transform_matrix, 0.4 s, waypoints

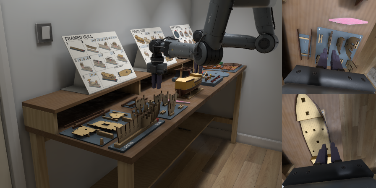R 302 -271 942, 0 1 -100, -100 1 0, 16. L 416 50 910, 1 0 -100, -100 2 -1, 16. Base. Camera -215 1296 1277, 48 -83 -28, -86 -50 -1
right matrix: -0.008 -1.000 -0.001 0.302 -1.000 0.008 0.005 -0.271 -0.005 0.001 -1.000 0.942; gripper: 0.016
left matrix: -0.018 -1.000 0.006 0.416 -1.000 0.018 0.000 0.050 0.000 -0.006 -1.000 0.910; gripper: 0.016
base: 0.000 0.000 0.000

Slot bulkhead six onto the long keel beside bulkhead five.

right matrix: -0.008 -1.000 -0.001 0.302 -1.000 0.008 0.006 -0.271 -0.006 0.001 -1.000 0.942
left matrix: -0.017 -1.000 -0.004 0.417 -1.000 0.017 -0.001 0.050 0.001 0.004 -1.000 0.856
